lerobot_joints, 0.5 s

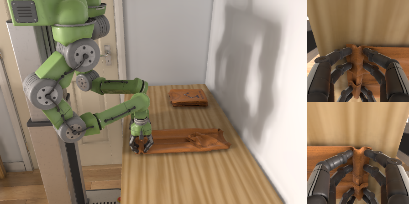R joints -32 -52 61 88 143 118 -8, 280 -60 798, 0 5 -100, -100 -1 0, 22, tips 19 -17 146, 18 21 146, -18 19 147, -18 -19 146. L joints -31 -46 50 97 45 -122 -106, 280 66 798, 1 -5 -100, 100 1 0, 20, tips 18 17 147, 18 -20 146, -18 -21 146, -18 19 147. Torso joints 725. Base. Camera 263 -1036 1554, 7 88 -46, 100 -8 0
{"right_j1.pos": -31.7, "right_j2.pos": -52.2, "right_j3.pos": 61.3, "right_j4.pos": 88.0, "right_j5.pos": 143.0, "right_j6.pos": 117.8, "right_j7.pos": -8.4, "right_grip.pos": 17, "right_thumb_x.pos": 18.6, "right_thumb_y.pos": -17.0, "right_thumb_z.pos": 146.5, "right_index_x.pos": 18.4, "right_index_y.pos": 20.6, "right_index_z.pos": 146.1, "right_middle_x.pos": -18.4, "right_middle_y.pos": 18.9, "right_middle_z.pos": 146.7, "right_ring_x.pos": -18.4, "right_ring_y.pos": -18.6, "right_ring_z.pos": 146.5, "left_j1.pos": -30.8, "left_j2.pos": -46.3, "left_j3.pos": 49.8, "left_j4.pos": 97.0, "left_j5.pos": 44.8, "left_j6.pos": -122.4, "left_j7.pos": -106.1, "left_grip.pos": 16, "left_thumb_x.pos": 18.3, "left_thumb_y.pos": 16.8, "left_thumb_z.pos": 146.9, "left_index_x.pos": 18.4, "left_index_y.pos": -19.7, "left_index_z.pos": 146.4, "left_middle_x.pos": -18.4, "left_middle_y.pos": -20.9, "left_middle_z.pos": 146.1, "left_ring_x.pos": -18.4, "left_ring_y.pos": 19.3, "left_ring_z.pos": 146.6, "t1.pos": 724.7, "forward.pos": 0.0, "left.pos": 0.0, "turn_left.pos": 0.0}

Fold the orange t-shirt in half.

{"right_j1.pos": -31.5, "right_j2.pos": -52.2, "right_j3.pos": 60.9, "right_j4.pos": 88.0, "right_j5.pos": 143.4, "right_j6.pos": 117.3, "right_j7.pos": -8.5, "right_grip.pos": 6, "right_thumb_x.pos": 18.6, "right_thumb_y.pos": -8.5, "right_thumb_z.pos": 146.5, "right_index_x.pos": 18.4, "right_index_y.pos": 13.7, "right_index_z.pos": 146.4, "right_middle_x.pos": -18.4, "right_middle_y.pos": 9.9, "right_middle_z.pos": 146.8, "right_ring_x.pos": -18.4, "right_ring_y.pos": -10.1, "right_ring_z.pos": 146.7, "left_j1.pos": -30.8, "left_j2.pos": -46.1, "left_j3.pos": 49.5, "left_j4.pos": 96.8, "left_j5.pos": 44.6, "left_j6.pos": -122.1, "left_j7.pos": -106.2, "left_grip.pos": 0, "left_thumb_x.pos": 18.2, "left_thumb_y.pos": 6.6, "left_thumb_z.pos": 147.0, "left_index_x.pos": 18.4, "left_index_y.pos": -11.5, "left_index_z.pos": 146.6, "left_middle_x.pos": -18.4, "left_middle_y.pos": -13.8, "left_middle_z.pos": 146.5, "left_ring_x.pos": -18.4, "left_ring_y.pos": 10.2, "left_ring_z.pos": 146.8, "t1.pos": 724.2, "forward.pos": 0.0, "left.pos": -0.1, "turn_left.pos": 0.0}
